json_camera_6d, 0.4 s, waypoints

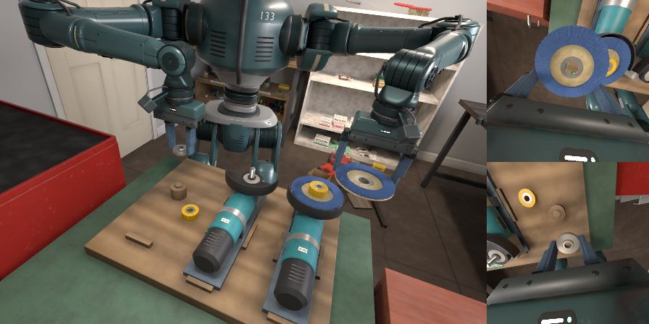R -155 -37 631, -10 84 54, -93 -27 25, 41. L 256 22 537, -10 83 55, -92 -28 26, 104. Base. Camera 1292, 10 -83 -54
{"right": {"position": [-0.155, -0.037, 0.631], "rotation": [-0.359, 0.478, -0.802, -0.928, -0.272, 0.254], "gripper": 0.041}, "left": {"position": [0.256, 0.022, 0.537], "rotation": [-0.371, 0.481, -0.795, -0.923, -0.282, 0.260], "gripper": 0.104}, "base": [0.000, 0.000, 0.000]}

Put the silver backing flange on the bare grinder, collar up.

{"right": {"position": [-0.003, -0.016, 0.590], "rotation": [-0.358, 0.478, -0.802, -0.928, -0.274, 0.251], "gripper": 0.031}, "left": {"position": [0.256, 0.022, 0.536], "rotation": [-0.371, 0.480, -0.795, -0.923, -0.282, 0.260], "gripper": 0.095}, "base": [0.000, 0.000, 0.000]}
